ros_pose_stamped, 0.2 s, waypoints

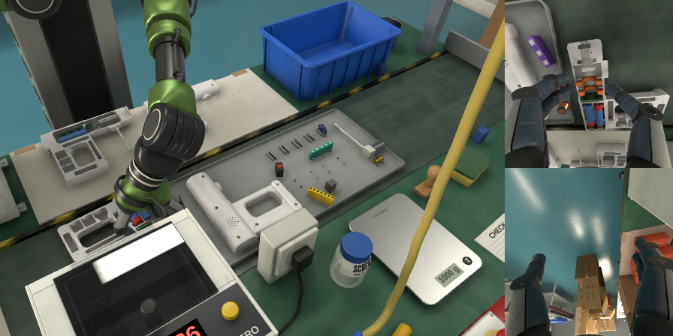R -4 -461 994, -4 -30 -95, 99 -14 0, 126, tips 0 -75 146, 12 74 147, -12 74 147. L 547 -68 804, 0 6 -100, -17 -98 -6, 51, tips 0 34 145, 12 -33 146, -12 -34 147. Base. Camera 1018 -201 1469, -55 41 -72, 57 82 4
right_pose: {position: {x: -0.0042, y: -0.4614, z: 0.9937}, orientation: {x: 0.745, y: 0.649, z: -0.116, w: 0.103}}
right_gripper: {position: 0.1261}
right_thumb: {thumb_x: 0.0000, thumb_y: -0.0749, thumb_z: 0.1456}
right_index: {index_x: 0.0115, index_y: 0.0737, index_z: 0.1467}
right_middle: {middle_x: -0.0115, middle_y: 0.0737, middle_z: 0.1467}
left_pose: {position: {x: 0.5468, y: -0.0678, z: 0.8041}, orientation: {x: -0.996, y: 0.087, z: 0.000, w: 0.029}}
left_gripper: {position: 0.0505}
left_thumb: {thumb_x: 0.0000, thumb_y: 0.0341, thumb_z: 0.1451}
left_index: {index_x: 0.0115, index_y: -0.0332, index_z: 0.1463}
left_middle: {middle_x: -0.0115, middle_y: -0.0339, middle_z: 0.1466}
base: {forward: 0.0000, left: 0.0000, turn_left: 0.000}

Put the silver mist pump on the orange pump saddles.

right_pose: {position: {x: -0.0039, y: -0.4609, z: 0.9940}, orientation: {x: 0.744, y: 0.649, z: -0.117, w: 0.103}}
left_pose: {position: {x: 0.5473, y: -0.0635, z: 0.8076}, orientation: {x: -0.996, y: 0.082, z: 0.001, w: 0.027}}
left_gripper: {position: 0.0490}
left_thumb: {thumb_x: 0.0000, thumb_y: 0.0322, thumb_z: 0.1451}
left_index: {index_x: 0.0115, index_y: -0.0314, index_z: 0.1463}
left_middle: {middle_x: -0.0115, middle_y: -0.0319, middle_z: 0.1465}
